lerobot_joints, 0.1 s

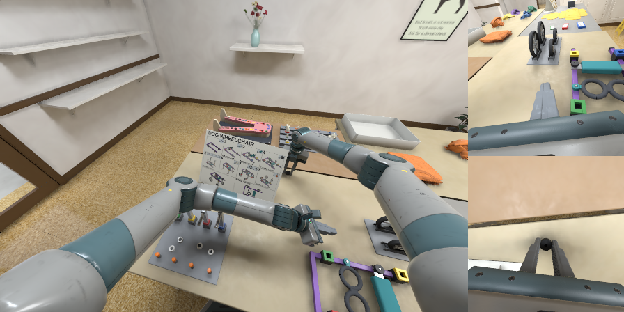R joints 70 31 -85 57 -101 76 54, 743 -319 19, 0 1 -100, -47 -88 -1, 26. L joints 58 -5 -102 94 -151 28 -147, 382 -381 82, 1 -86 -50, -100 -1 0, 0. Torso joints 805. Base. Head 0 43. Camera 140 -3 710, 73 0 -68, 0 -100 0
{"right_j1.pos": 70.1, "right_j2.pos": 31.3, "right_j3.pos": -85.0, "right_j4.pos": 57.0, "right_j5.pos": -101.4, "right_j6.pos": 75.7, "right_j7.pos": 54.3, "right_grip.pos": 21, "left_j1.pos": 58.4, "left_j2.pos": -4.6, "left_j3.pos": -102.3, "left_j4.pos": 94.2, "left_j5.pos": -150.7, "left_j6.pos": 28.1, "left_j7.pos": -147.1, "left_grip.pos": 0, "t1.pos": 805.4, "forward.pos": 0.0, "left.pos": 0.0, "turn_left.pos": 0.0, "pan.pos": -0.1, "tilt.pos": 42.8}

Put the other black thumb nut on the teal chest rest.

{"right_j1.pos": 72.9, "right_j2.pos": 34.0, "right_j3.pos": -84.6, "right_j4.pos": 63.1, "right_j5.pos": -100.7, "right_j6.pos": 79.4, "right_j7.pos": 57.3, "right_grip.pos": 0, "left_j1.pos": 58.4, "left_j2.pos": -4.6, "left_j3.pos": -102.3, "left_j4.pos": 94.3, "left_j5.pos": -150.7, "left_j6.pos": 28.1, "left_j7.pos": -147.1, "left_grip.pos": 0, "t1.pos": 805.5, "forward.pos": 0.1, "left.pos": 0.0, "turn_left.pos": 0.0, "pan.pos": -0.1, "tilt.pos": 42.8}
